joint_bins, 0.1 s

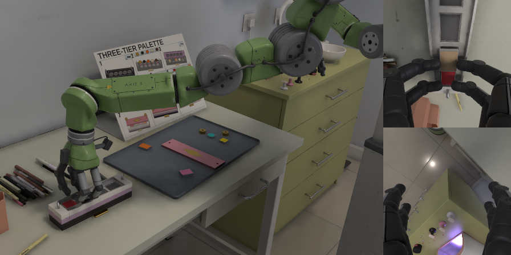R joints 10 -35 89 55 126 140 63, 436 -259 203, 0 0 -100, 60 80 0, 126, tips 18 -74 147, 18 74 147, -18 74 147, -18 -74 147. L joints 57 14 46 22 22 -92 -20, 348 649 52, -2 12 -99, -99 -15 1, 20, tips 18 19 131, 18 -16 131, -18 -14 129, -18 14 130. Torso joints 760. Base. Camera -503 1012 695, 69 -57 -44, -61 -79 6

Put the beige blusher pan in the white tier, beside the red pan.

128 128 128 128 128 128 128 255 128 128 128 128 128 128 128 128 128 128 128 128 128 128 127 128 128 129 127 11 128 128 128 128 128 128 128 128 128 128 128 128 128 128 128 128
